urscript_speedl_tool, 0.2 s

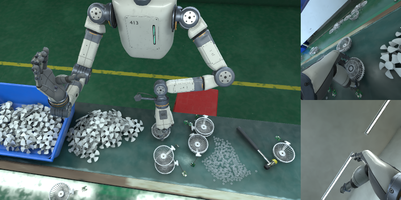R -266 466 400, 77 -64 2, -64 -76 10, 96, tips 15 -13 123, 21 106 124, 3 106 125, -13 107 122, -28 105 102. L 1 967 415, -1 100 1, -13 -1 99, 54, tips 14 -3 125, 15 -99 126, 6 -45 63, -10 -43 56, -22 -42 51. Camera 1006, -4 86 51, 100 5 0

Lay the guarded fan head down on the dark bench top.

speedl(in_tool([0.000, 0.000, 0.000, 0.00, 0.00, 0.00]), a=5) # right
rq_move(0) # right
set_thumb([0.000, 0.000, 0.000]) # right
set_index([0.000, 0.000, 0.000]) # right
set_middle([0.000, 0.000, 0.000]) # right
set_ring([0.000, 0.000, 0.000]) # right
set_little([0.000, 0.000, 0.000]) # right
speedl(in_tool([0.000, 0.000, 0.000, 0.00, 0.00, 0.00]), a=5) # left
rq_move(152) # left
set_thumb([0.000, 0.000, 0.000]) # left
set_index([0.000, 0.000, 0.000]) # left
set_middle([0.000, 0.000, 0.000]) # left
set_ring([0.000, 0.000, 0.000]) # left
set_little([0.000, 0.000, 0.000]) # left
